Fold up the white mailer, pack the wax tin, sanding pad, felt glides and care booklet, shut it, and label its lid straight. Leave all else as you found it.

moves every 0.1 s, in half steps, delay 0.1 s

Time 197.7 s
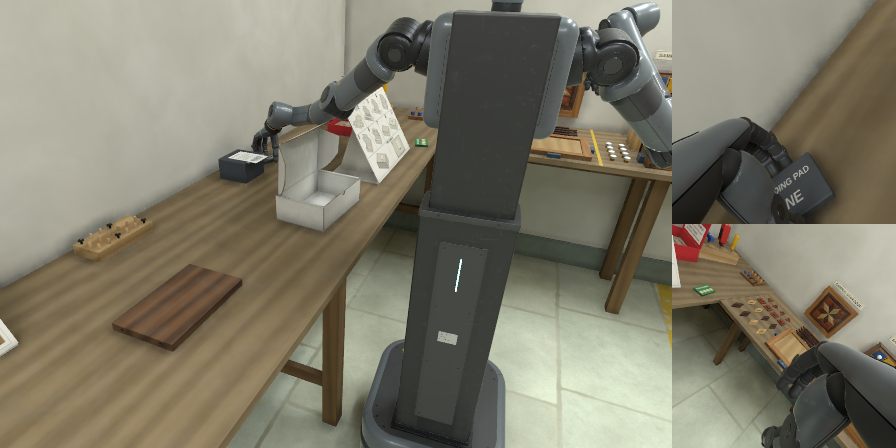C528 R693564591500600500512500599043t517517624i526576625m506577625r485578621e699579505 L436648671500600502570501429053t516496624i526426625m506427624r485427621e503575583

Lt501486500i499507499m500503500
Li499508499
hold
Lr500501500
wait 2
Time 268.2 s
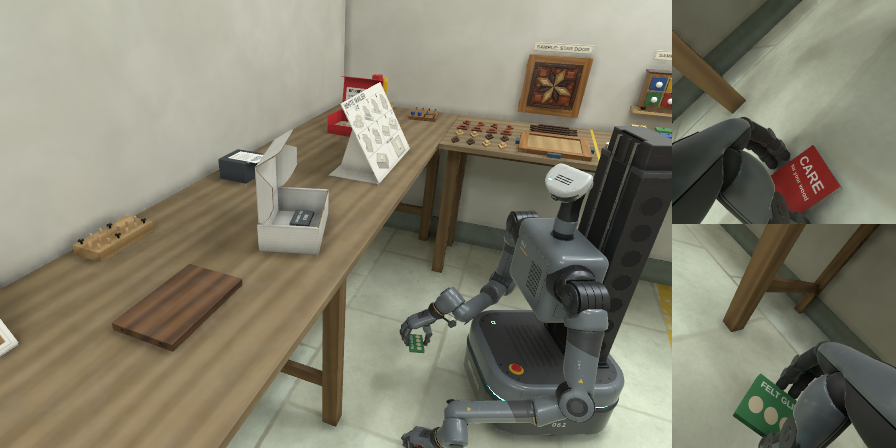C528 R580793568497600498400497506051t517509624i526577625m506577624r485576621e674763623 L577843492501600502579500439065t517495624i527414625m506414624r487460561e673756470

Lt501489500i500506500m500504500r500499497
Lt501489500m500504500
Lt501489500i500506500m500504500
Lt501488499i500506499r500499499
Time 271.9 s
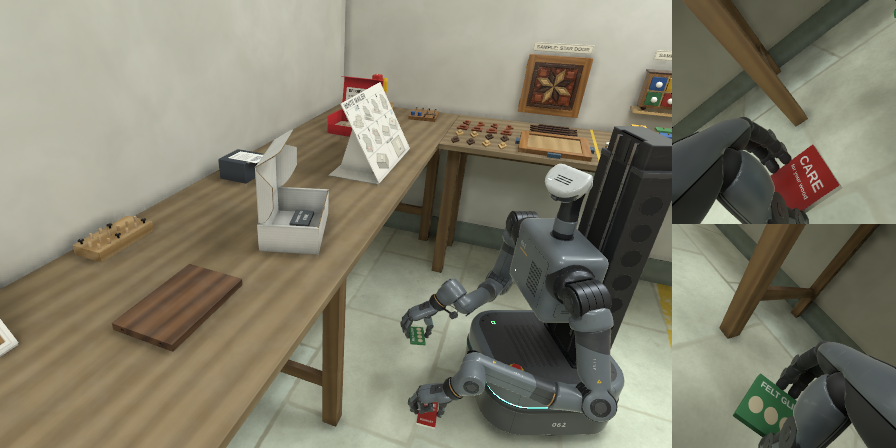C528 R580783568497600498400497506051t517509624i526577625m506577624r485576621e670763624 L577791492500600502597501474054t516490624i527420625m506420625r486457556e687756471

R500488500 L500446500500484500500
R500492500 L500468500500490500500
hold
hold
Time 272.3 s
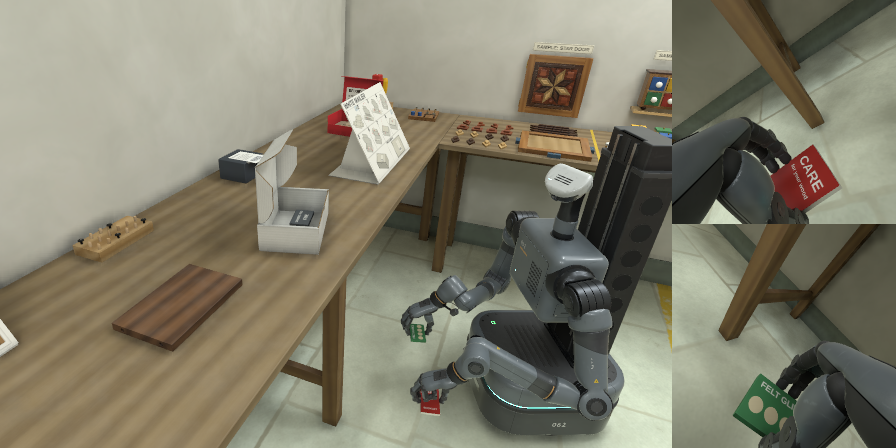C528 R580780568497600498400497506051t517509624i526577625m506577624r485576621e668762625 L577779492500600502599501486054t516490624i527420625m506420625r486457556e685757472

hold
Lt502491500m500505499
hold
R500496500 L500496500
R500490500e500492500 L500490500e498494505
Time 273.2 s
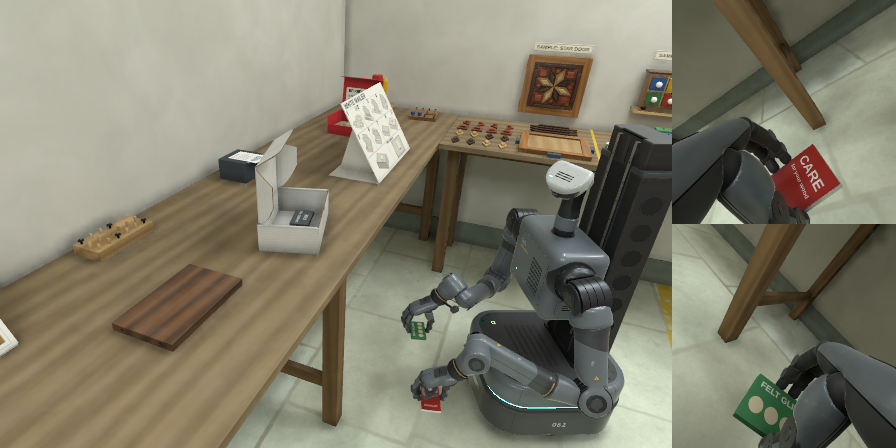C528 R580777568497600498400497506051t517509624i526577625m506577624r485576621e668759625 L577775492500600502599501486054t518490624i527420625m506420625r486457556e685754473

R500460500e500460500 L500460500e500462500
R500454500e498460499 L500454500t500491499e498460499
R500448500e497460497 L500448500e495460498
R500452500e497460497 L500452500e496460498
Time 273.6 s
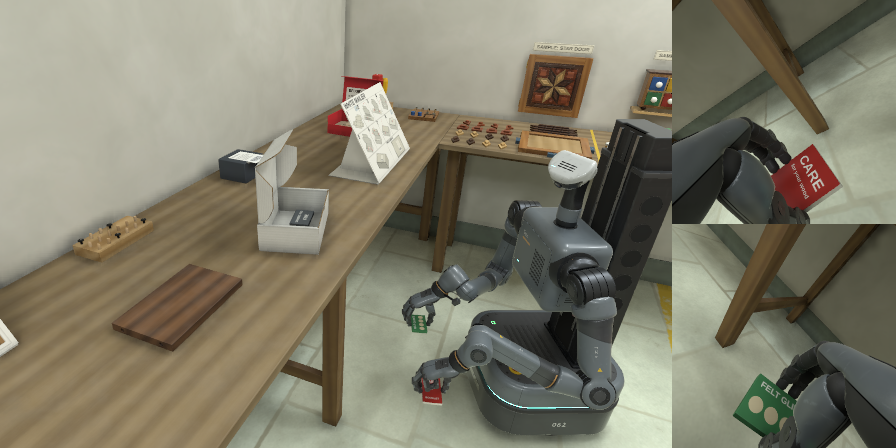C528 R580768568497600498400497506051t517509624i526577625m506577624r485576621e668751625 L577766492500600502599501486054t518490624i527420625m506420625r486457556e685746473

R500460500e500460500 L500460500e500460500
R500460500e500460500 L500460500e500460500
R500462500e500460500 L500462500e500460500
R500462500e500460500 L500462500e500460500
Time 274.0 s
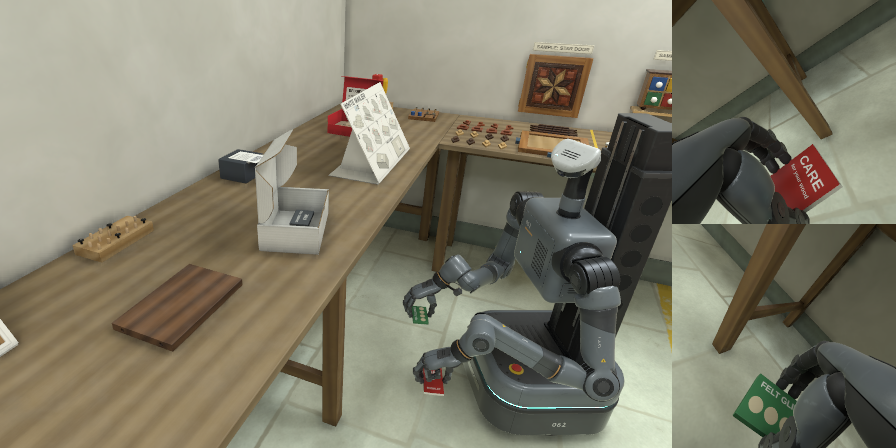C528 R580758568497600498400497506051t517509624i526577625m506577624r485576621e668742624 L577757492500600502599501486054t517490624i527420625m506420625r486457556e685737473

R500460500e500460500 L502460501e500460500
R500462500e500460500 L502462501e500460500
R500460500e500460500 L500460500e500460500
R500460500e500460500 L500460500e500460500
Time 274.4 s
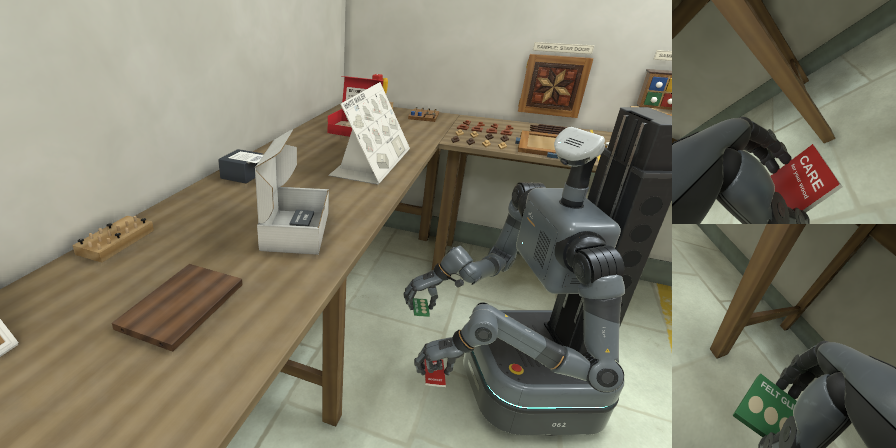C528 R579749568497600498400497506051t517509624i526577625m506577624r485576621e668733624 L577748492500600502599501486054t517490624i527420625m506420625r486457556e685728473

R500458500e500460500 L500458500e498460499
R500460500e500460500 L500460500e498460499
R500460500e500460500 L500460500t499491500e499460502
R500462500e500460500 L500460500e499460502
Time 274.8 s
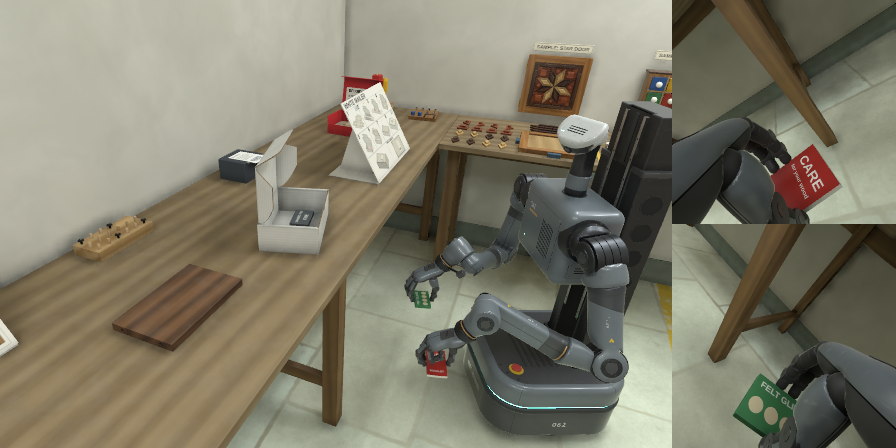C528 R579740568497600498400497506051t517509624i526577625m506577624r485576621e667724624 L577739492500600502599501486054t517490624i527420625m506420625r486457556e685719472

R500462500e502460501 L500462500e500460500
R500460500e502460501 L500462500e500460500
R500460500e500460500 L500460500e500460500
R500458500e500460500 L500456500e498460499
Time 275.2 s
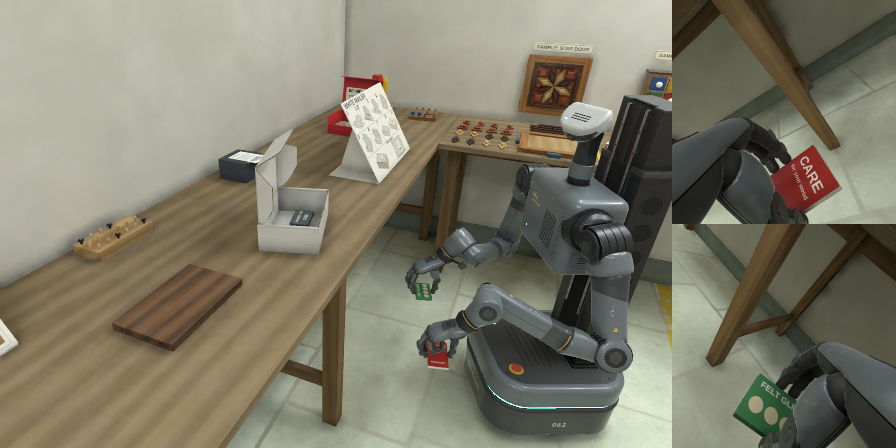C528 R579732568497600498400497506051t517509624i526577625m506577624r485576621e668716624 L577730492500600502599501486054t516490624i527420625m506420625r486457556e685711473

R500458500e500460500 L500458500e498460499
R500460500e500460500 L500460500e500460500
R500460500e500460500 L500462500e500460500
R500462500e502460501 L500462500e500460500
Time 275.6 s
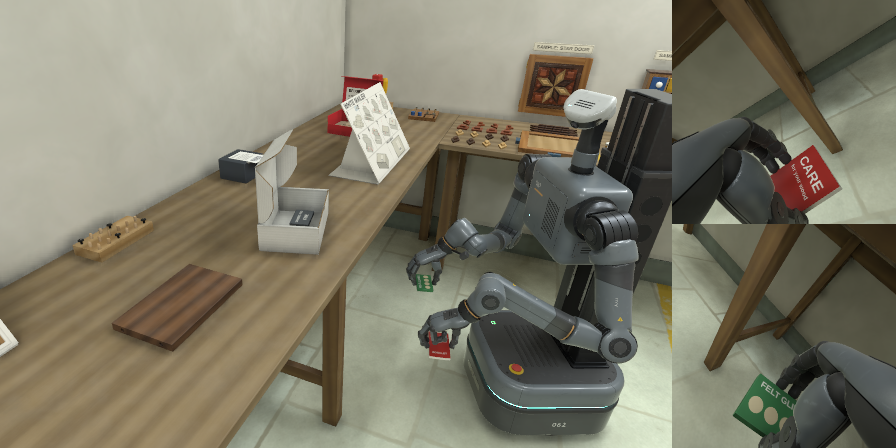C528 R579723568497600498400497506051t517509624i526577625m506577624r485576621e667707624 L577721492500600502599501486054t516490624i527420625m506420625r486457556e685702473

R500458500e500460500 L500458500e500460500
R502460501e500460500 L500458500t502491499e500460500
R500462500e502460501 L500462500e500460500
R500460500e500460500 L500462500e500460500
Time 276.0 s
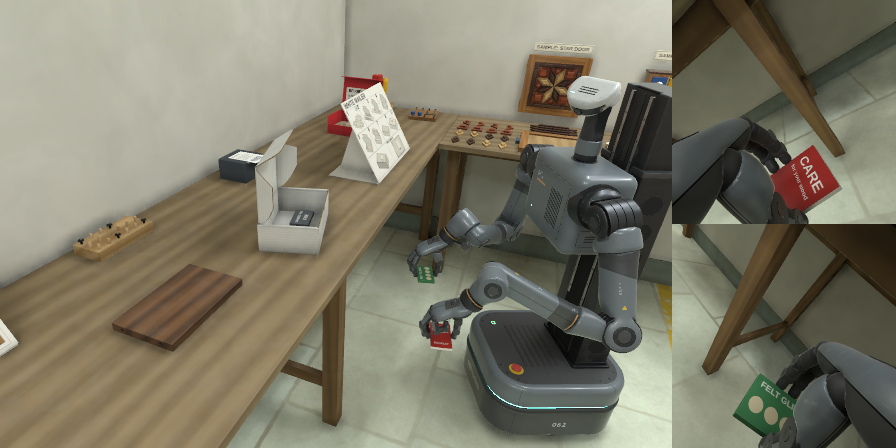C528 R579714568497600498400497506051t517509624i526577625m506577624r485576621e668698624 L577712492500600502599501486054t516490624i527420625m506420625r486457556e685693473

R500458500e500460500 L500458500e500460500
R500460500e500460500 L500460500e500460500
R500462500e502460501 L500462500e500460500
R500460500e500460500 L502458501e500460500
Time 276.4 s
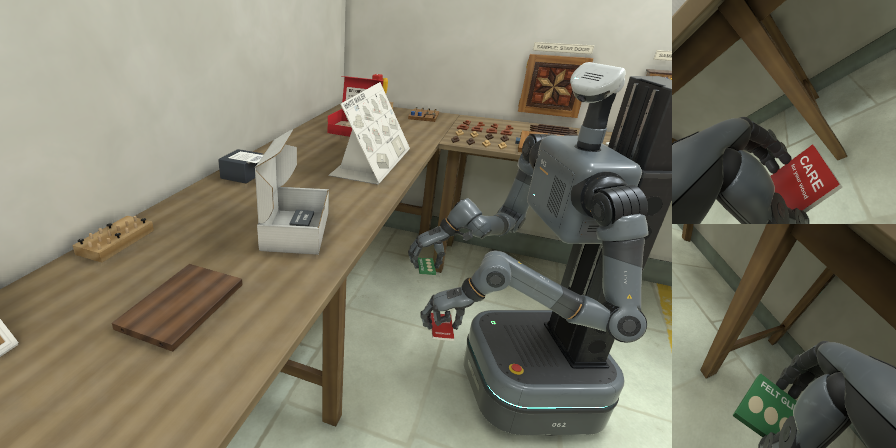C528 R579705568497600498400497506051t517509624i526577625m506577624r485576621e668689624 L577704492500600502599501486054t517490623i527420625m506420625r486457556e685684473

R500460500e499460502 L502458501e500460500
R500460500e500460500 L500460500e500460500
R500460500e500460500 L500462500e500460500
R500460500e500460500 L500460500e498460499
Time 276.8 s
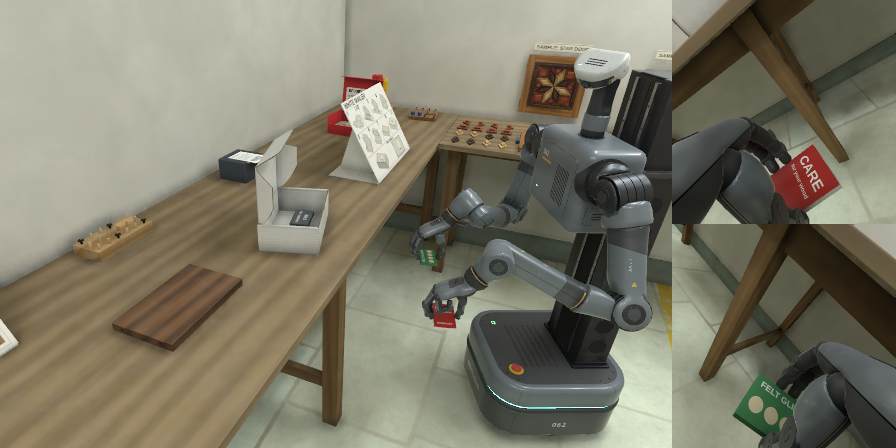C528 R579696568497600498400497506051t517509624i526577625m506577624r485576621e668680624 L577695492500600502599501486054t517490623i527420625m506420625r486457556e685675473

R500460500e500460500 L500460500e500460500
R502460501e500460500 L500458500e499460502
R502460501e502460501 L500460500e499460502
R500464500e502460501 L500464500e502460501
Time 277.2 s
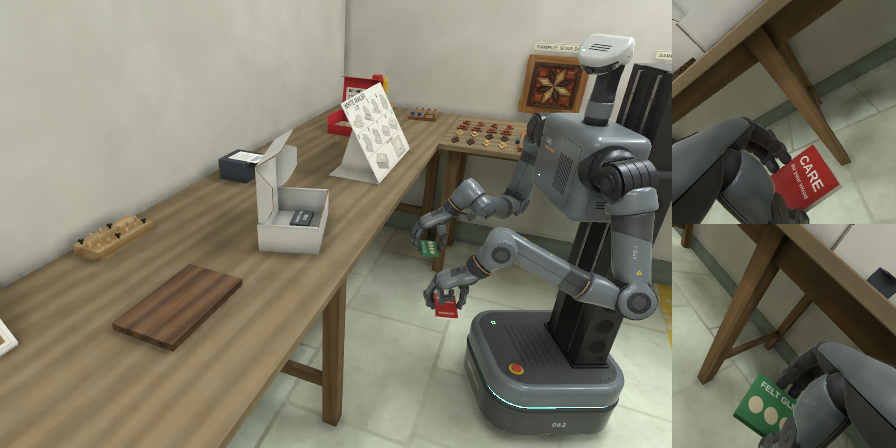C528 R580688568497600498400497506051t517509624i526577625m506577624r485576621e668671624 L577686492500600502599501486054t517490623i527420625m506420625r486457556e685666473

R500472500e503460503 L500472500e504460502
R500480500e503470503 L500480500e502470501
R500484500e500482500 L500484500e500482500
R500490500e500492500 L500490500e500492500
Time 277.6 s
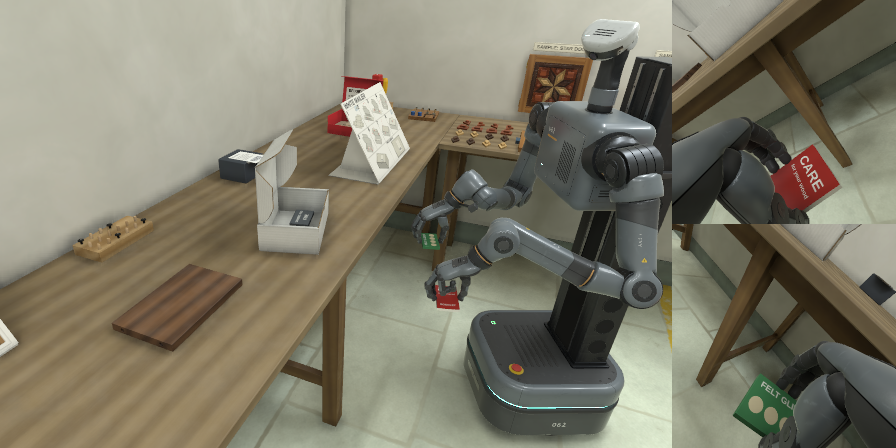C528 R580682568497600498400497506051t517509624i526577625m506577624r485576621e668663625 L577680492500600502599501486054t517490623i527420625m506420625r486457556e685658473

hold
hold
hold
R500494500 L500494500t500491500
R500486500e498488499 L500486500e498488499
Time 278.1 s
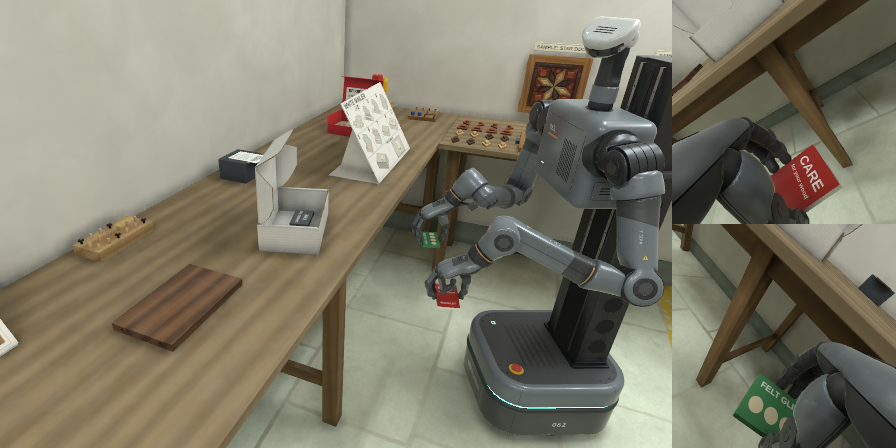C528 R580680568497600498400497506051t517509624i526577625m506577624r485576621e668662625 L577679492500600502599501486054t517490623i527420625m506420625r486457556e685657473

R500476500e500476500 L500476500e500476500
R500468500e500466500 L500468500e500466500
R500462500e500462500 L502462501e500462500
R500454500e499460497 L500452500e498460499
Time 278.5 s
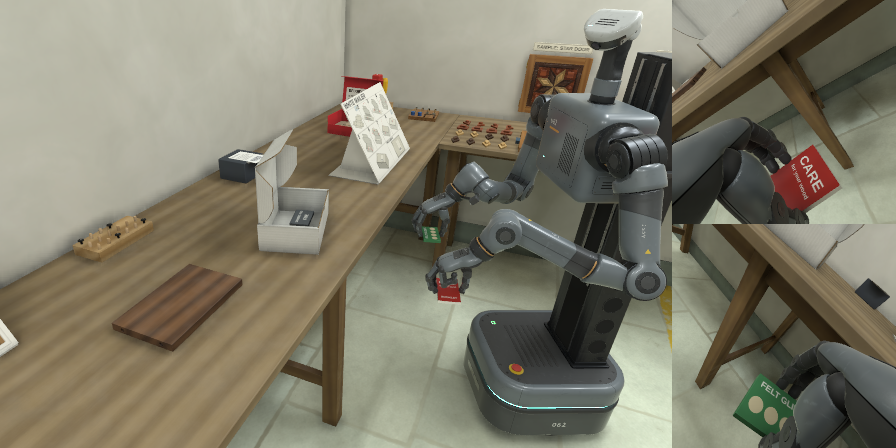C528 R580675568497600498400497506051t517509624i526577625m506577624r485576621e668658625 L577674492500600502599501486054t517490624i527420625m506420625r486457556e685653473

R500448500e497460497 L500448500e496460498
R500454500e498460499 L500454500e496460498
R500460500e500460500 L500460500e500460500
R500462500e502460501 L500462500e500460500
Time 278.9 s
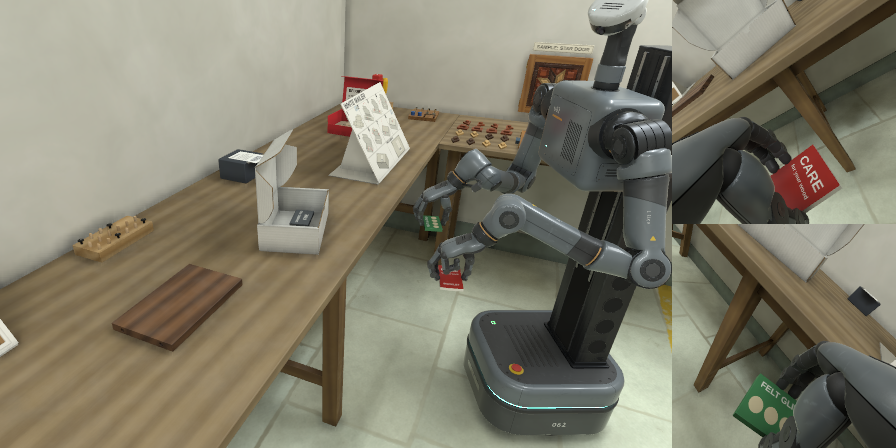C528 R579664568497600498400497506051t517509624i526577625m506577624r485576621e667649624 L577663492500600502599501486054t517490624i527420625m506420625r486457556e685644473

R500460500e500460500 L500460500e500460500
R502458501e500460500 L502458501e498460499
R500458500e500460500 L500458500e500460500
R500458500e500458500 L500458500e500460500
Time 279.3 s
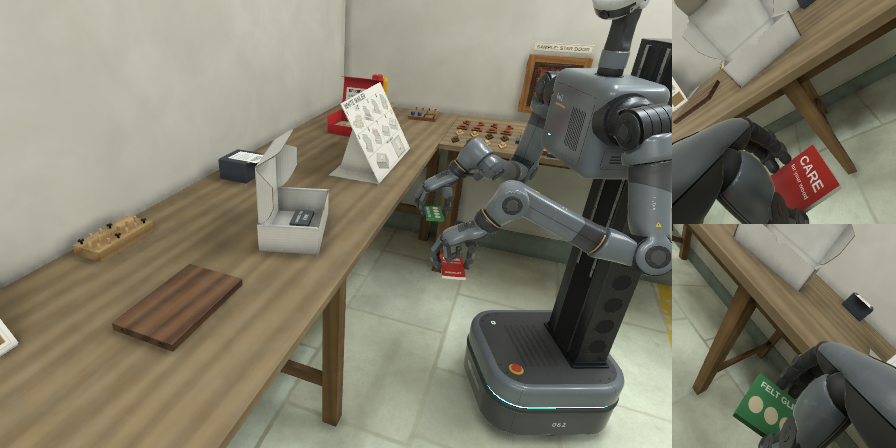C528 R580656568497600498400497506051t517509624i526577625m506577624r485576621e668640624 L577655492500600502599501486054t517490624i527420625m506420625r486457556e685635473

R500460500e500458500 L500460500e500458500
R500458500e500458500 L500458500e500458500
R500460500e502458501 L500460500e500458500
R500458500e500458500 L500458500e500458500
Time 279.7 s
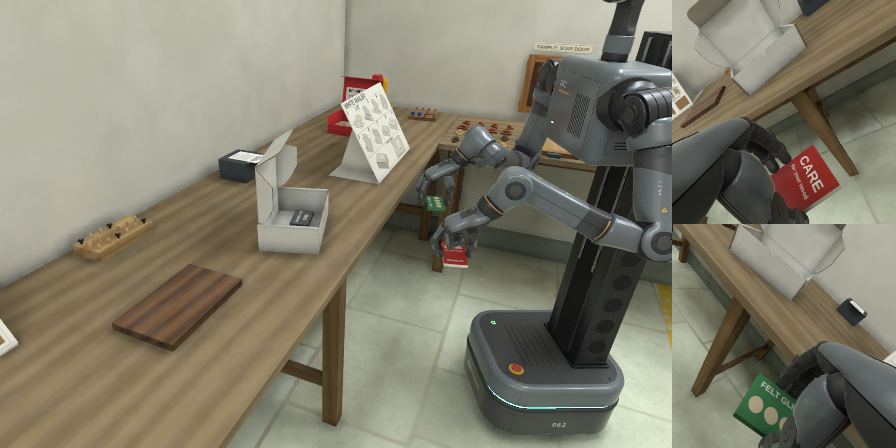C528 R579646568497600498400497506051t517509624i526577625m506577624r485576621e668631624 L577645492500600502599501486054t517490624i527420625m506420625r486457556e685626473

R502458501e500458500 L502458501e500458500
R500458500e500460500 L502456501e500460500
R500462500e500460500 L500460500e500460500
R500462500e500460500 L500462500e500460500
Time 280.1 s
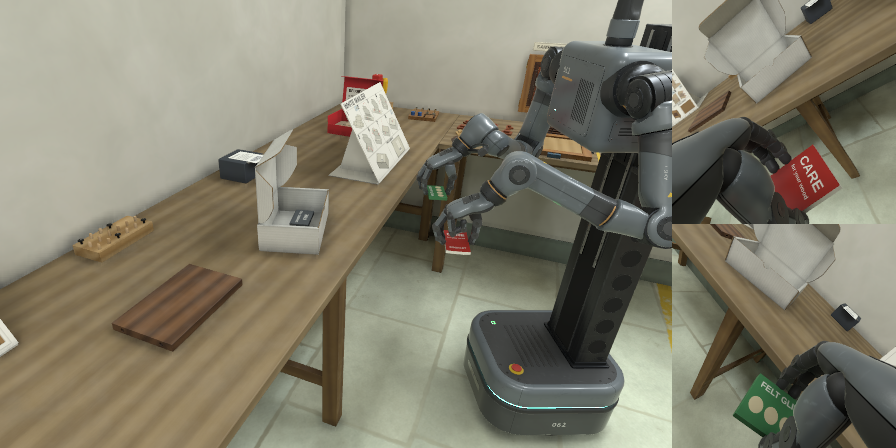C528 R580638568497600498400497506051t517509624i526577625m506577624r485576621e668622624 L577637492500600502599501486054t517490624i527420625m506420625r486457556e685617473

R500458500e500460500 L500460500e498460499
R500460500e500460500 L500460500e500460500
R500458500e500460500 L500458500e497460501
R502460501e500460500 L500460500e499460502
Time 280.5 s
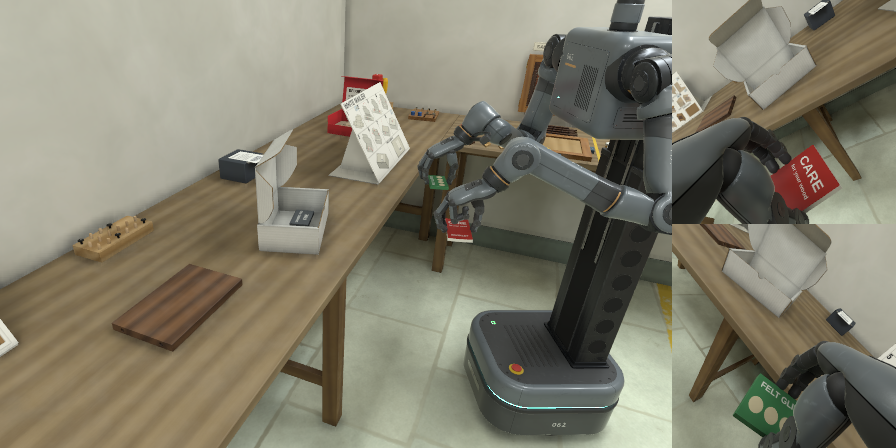C528 R579628567497600498400497506051t517509624i526577625m506577624r485576621e668613624 L577627492500600502599501486054t517490624i527420625m506420625r486457556e685608473

R500460500e500460500 L500460500e500460500
R500462500e502460501 L500462500e500460500
R500468500e501460503 L500468500e502460501
R500476500e503464503 L500476500e504464502
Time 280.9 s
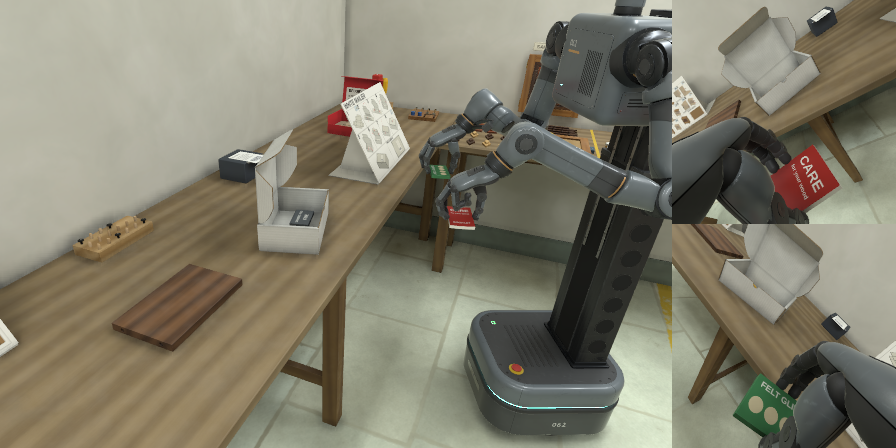C528 R579620567497600498400497506051t517509624i526577625m506577624r485576621e668604624 L577618492500600502599501486054t517490624i527420625m506420625r486457556e685599473

R500486500e504478502 L502484501e502478501
hold
hold
R500496500
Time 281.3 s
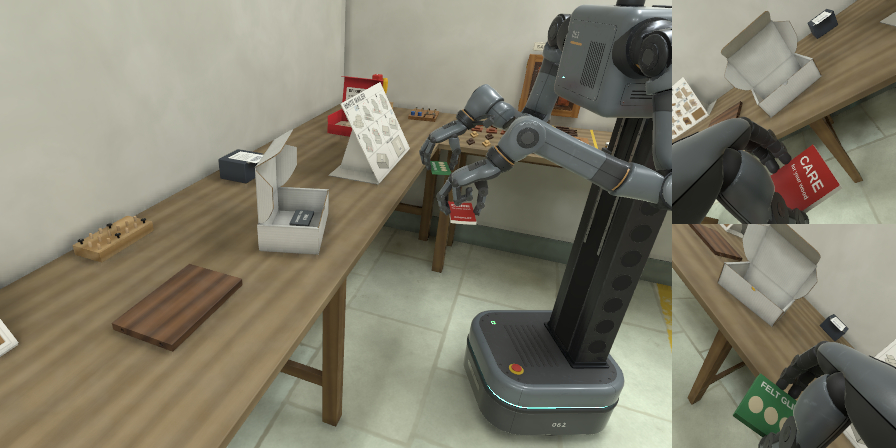C528 R580618568497600498400497506051t517509624i526577625m506577624r485576621e668599625 L577616492500600502599500486054t517490624i527420625m506420625r486457556e685594473

hold
hold
B501500500
B507500501
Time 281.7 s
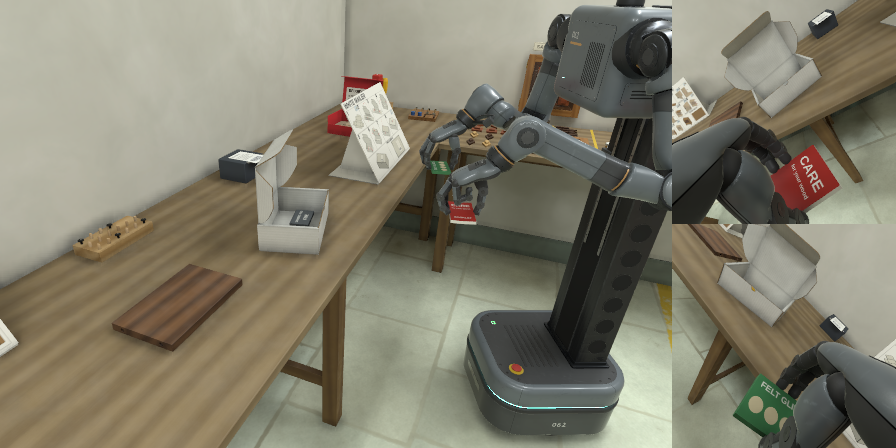C528 R580617568497600498400497506051t517509624i526577625m506577624r485576621e668599625 L577616492500600502599501486054t517490624i527420625m506420625r486457556e685594473

B518500503
B530500505
B541500507
L491504500 B550500509
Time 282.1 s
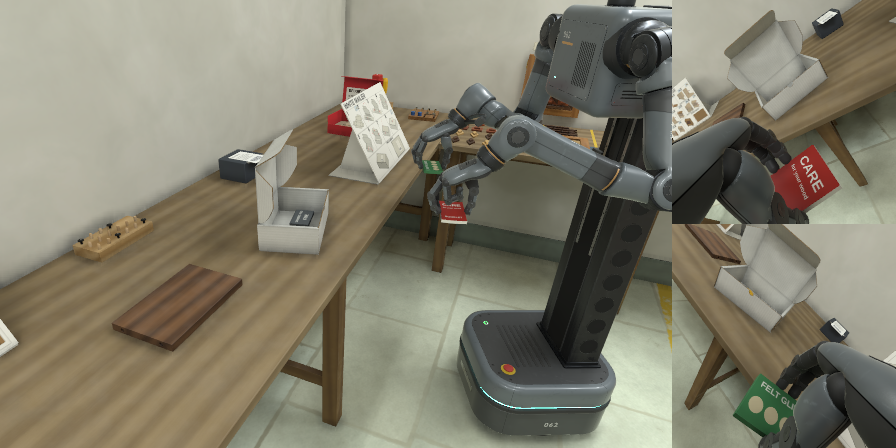C528 R573617567497600498400497505051t517509624i526577625m506577624r485576621e661599624 L571615491499600502599501487054t517490624i527420625m506420625r486457556e679594473

B557501510
B561501511
B563501509
B564501508
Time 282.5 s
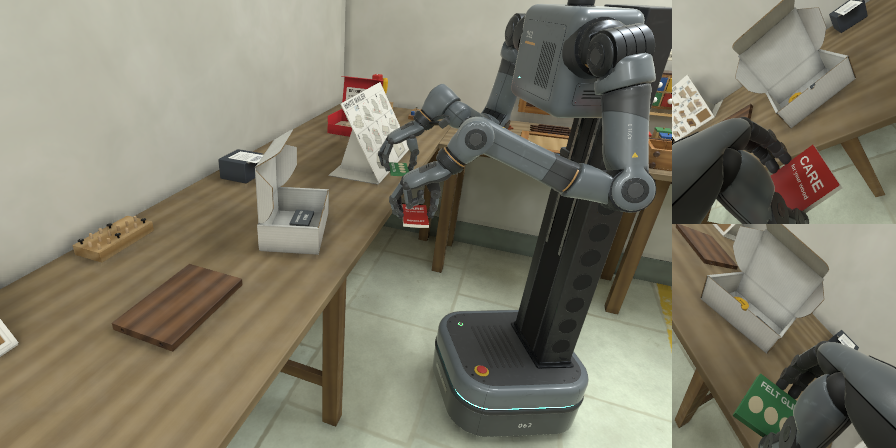C528 R548617562497600498400497502051t517509624i526577625m506577624r485576621e634599623 L548616486500600502599501490054t517490624i527420625m506420625r486457556e657594472

B562501509
B557500509
B551500507
B542500507
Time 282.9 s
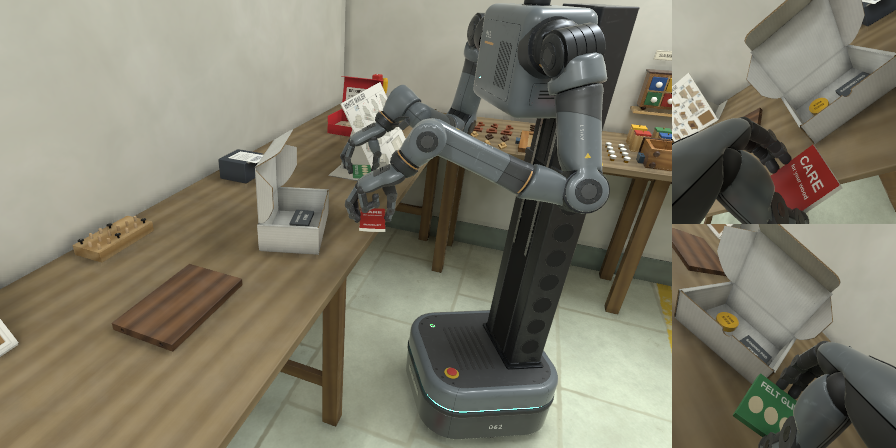C528 R517617557498600498400498499051t517509624i526577625m506577624r485576621e606599620 L520616481500600502600500493054t517490624i527420625m506420625r486457556e632594470

B532500506
B520500504
B509500502
hold
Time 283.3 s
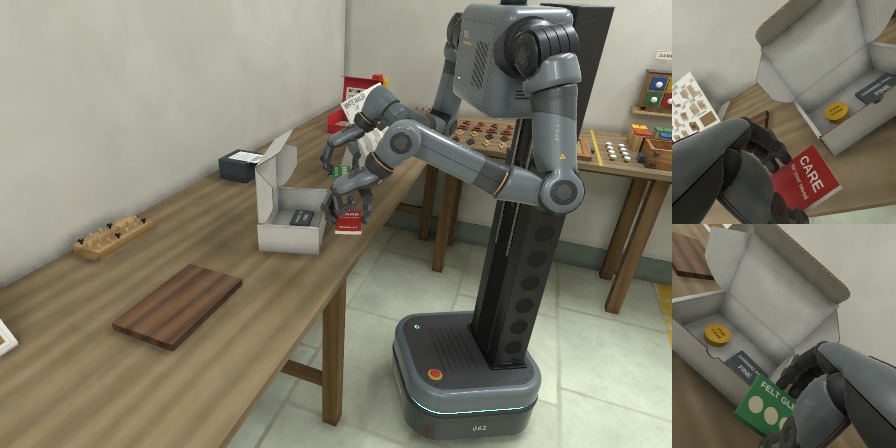C528 R505618554498600498400498498051t517509624i526577625m506577624r485576621e590599618 L509616478500600502600500494054t517490624i527420625m506420625r486457556e619594468

hold
hold
hold
hold
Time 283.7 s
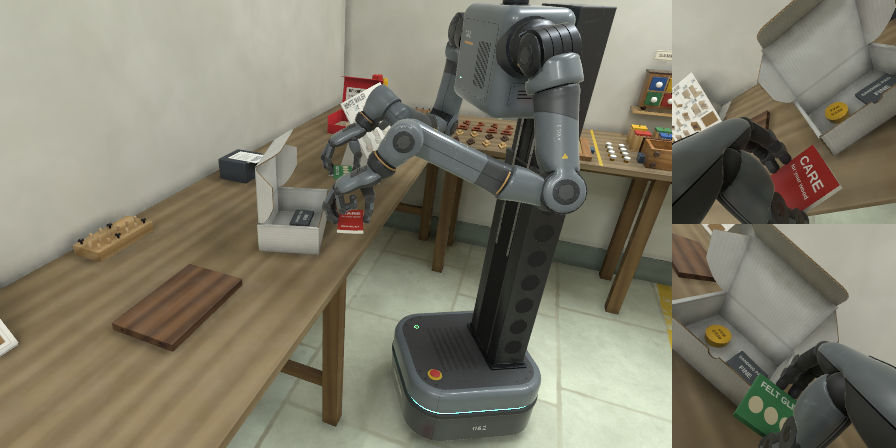C528 R506617554497600498400497498051t517509624i526577625m506577624r485576621e589599618 L510616478499600502600501494054t517490624i527420625m506420625r486457556e619594468

hold
hold
R471498470500506500500e455496482
R440498440500510500500e402486471
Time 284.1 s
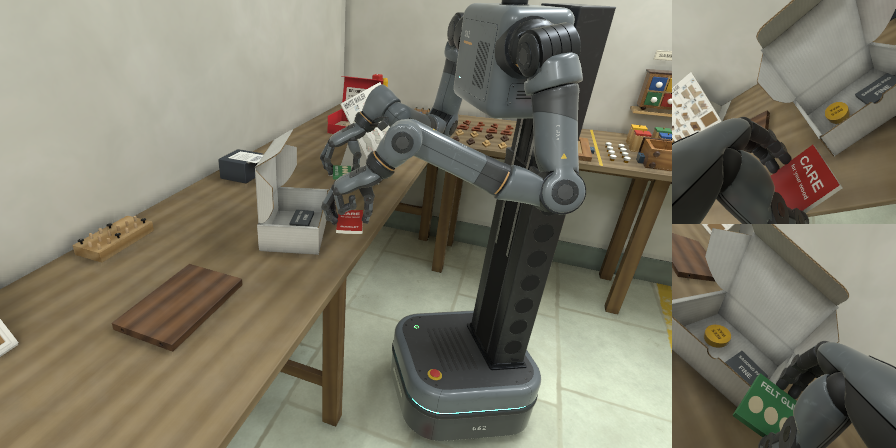C528 R505617553497600498400497498051t517509624i526577625m506577624r485576621e589599618 L510616478499600502600501494054t517490624i527420625m506420625r486457556e619594468

R426498428500512500500e378472472
R425500432500512500500e381460476
R426510448500510500500e406460476
R430526469e430464482
